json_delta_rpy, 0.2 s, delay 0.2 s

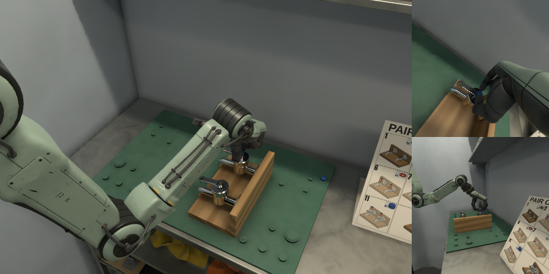R 623 -46 124, 0 0 -100, 98 18 1, 6, tips 23 38 129, 24 72 131, 8 54 76, -14 51 67. Base. Camera 7 -443 841, 56 49 -66, 64 -77 -3

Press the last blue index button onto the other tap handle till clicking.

{"arm": {"position": {"x": -0.2, "y": 0.0, "z": 7.0}, "grip": 0.08, "thumb": {"thumb_x": -1.0, "thumb_y": 0.6, "thumb_z": 0.0}, "middle": {"middle_x": 0.0, "middle_y": 0.6, "middle_z": 4.0}, "ring": {"ring_x": 0.0, "ring_y": -0.4, "ring_z": 3.0}}}
